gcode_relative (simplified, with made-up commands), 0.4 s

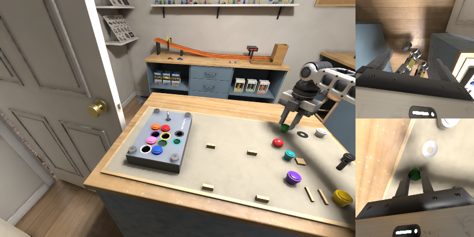R 417 -596 49, 0 -1 -100, -99 -15 0, 29. L 250 360 195, 0 0 -100, 71 -70 0, 110. Base. Camera 122 -29 418, 76 -27 -59, -34 -94 0

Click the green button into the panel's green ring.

T1 G91 G1 X-0.2 Y0.6 Z5.0 A0.0 B0.0 C0.0 S17.3
